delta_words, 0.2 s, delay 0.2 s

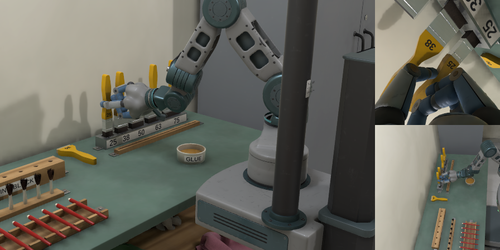R -228 474 1571, -82 24 51, -54 -4 -84, 11, tips 0 -13 156, -15 0 128, 0 17 161, 23 0 97. Base. Camera 615, 1 33 95, 100 -2 0

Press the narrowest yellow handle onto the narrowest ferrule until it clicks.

R right 1 down 14 tipaway 0 close 11t500507496i497500497m500487494r501500502 B500500500
